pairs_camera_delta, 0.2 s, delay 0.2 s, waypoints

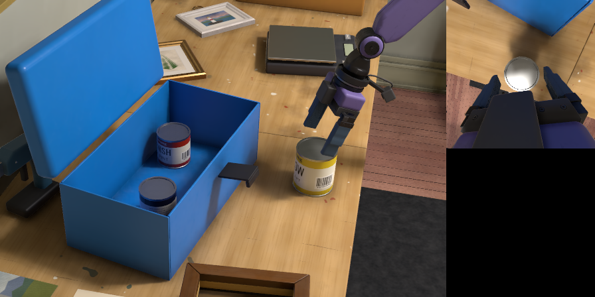R 198 -26 1511, -37 81 46, -24 -56 79, 94. Camera 1864, 2 -82 -57

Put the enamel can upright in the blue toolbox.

position x=-5 y=+24 z=+16 rotation rx=+0.0 ry=+0.2 rz=-0.3
